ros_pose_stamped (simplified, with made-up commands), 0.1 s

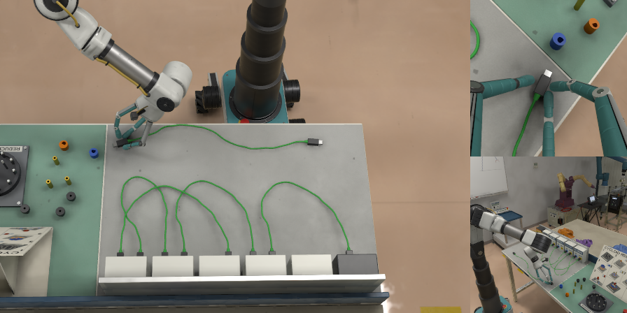R 315 -455 21, 12 -56 -82, -98 -21 -1, 19, tips 0 -31 200, 8 4 200, -7 4 200. Base. Camera 1171 -298 1753, -40 8 -91, 11 99 4
pose: {position: {x: 0.3151, y: -0.4550, z: 0.0214}, orientation: {x: 0.740, y: -0.602, z: 0.235, w: 0.186}}
gripper: {position: 0.0193}
thumb: {thumb_x: 0.0000, thumb_y: -0.0309, thumb_z: 0.1995}
index: {index_x: 0.0075, index_y: 0.0044, index_z: 0.1996}
middle: {middle_x: -0.0074, middle_y: 0.0042, middle_z: 0.1996}
base: {forward: 0.0000, left: 0.0000, turn_left: 0.000}

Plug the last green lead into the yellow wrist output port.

pose: {position: {x: 0.3153, y: -0.4553, z: 0.0121}, orientation: {x: 0.741, y: -0.601, z: 0.235, w: 0.185}}
gripper: {position: 0.0188}
thumb: {thumb_x: 0.0000, thumb_y: -0.0306, thumb_z: 0.1992}
index: {index_x: 0.0076, index_y: 0.0044, index_z: 0.1996}
middle: {middle_x: -0.0079, middle_y: 0.0042, middle_z: 0.1992}
base: {forward: 0.0000, left: -0.0001, turn_left: 0.000}
